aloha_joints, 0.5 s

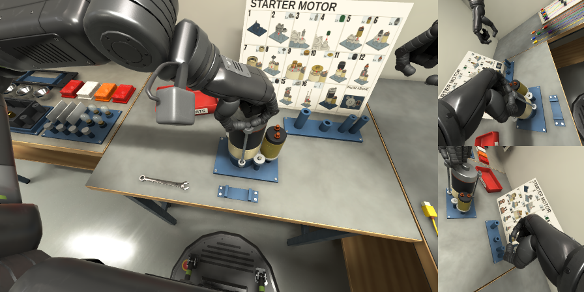R joints 101 66 -58 103 105 -87 -7, 460 -280 1062, 0 0 -100, 66 75 0, 8, tips 17 30 106, 18 64 108, 6 43 74, -10 41 66, -21 39 60. L joints 114 41 -78 130 93 -59 29, 346 2 1016, 5 -11 -99, -39 91 -12, 1, tips 18 -35 105, 19 -57 107, 6 -44 72, -10 -40 65, -22 -39 58. Torso joints 196. Base. Camera 137 13 1267, 53 12 -84, 17 -98 -3
[1.982, 0.716, -1.363, 2.265, 1.626, -1.037, 0.504, 0.01, 0.018, -0.035, 0.105, 0.019, -0.057, 0.107, 0.006, -0.044, 0.072, -0.010, -0.040, 0.065, -0.022, -0.039, 0.058, 1.769, 1.152, -1.012, 1.797, 1.840, -1.516, -0.123, 0.09, 0.017, 0.030, 0.106, 0.018, 0.064, 0.108, 0.006, 0.043, 0.074, -0.010, 0.041, 0.066, -0.021, 0.039, 0.060, 0.196, 0.000, 0.000, 0.000]

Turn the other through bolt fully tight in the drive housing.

[1.666, 0.495, -1.109, 1.852, 2.164, -1.424, -0.695, 0.00, 0.018, -0.040, 0.103, 0.020, -0.049, 0.104, 0.006, -0.044, 0.070, -0.010, -0.041, 0.062, -0.021, -0.040, 0.057, 1.769, 1.152, -1.011, 1.798, 1.840, -1.516, -0.122, 0.09, 0.017, 0.030, 0.106, 0.018, 0.063, 0.108, 0.006, 0.044, 0.074, -0.010, 0.041, 0.066, -0.022, 0.039, 0.059, 0.196, 0.000, 0.000, 0.000]
